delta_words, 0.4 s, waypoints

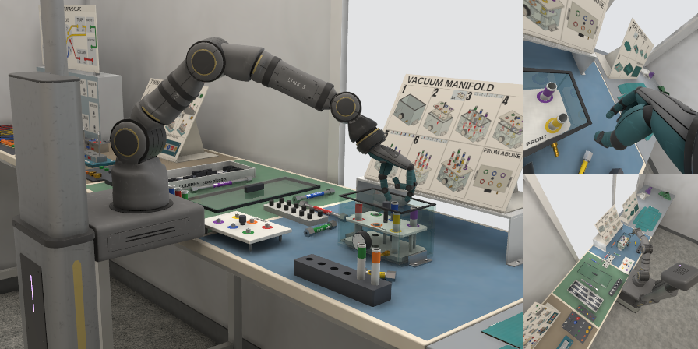R 286 392 1445, 4 100 -2, 92 -5 -39, 16, tips 13 19 104, 13 59 105, 6 36 62. Base. Camera 553, 0 23 97, 100 0 0

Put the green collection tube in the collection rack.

R left 89 down 23 near 140 tipaway 1 ccw 10 tipleft 2 open 1t500500500i500500500m500500500 B500501499
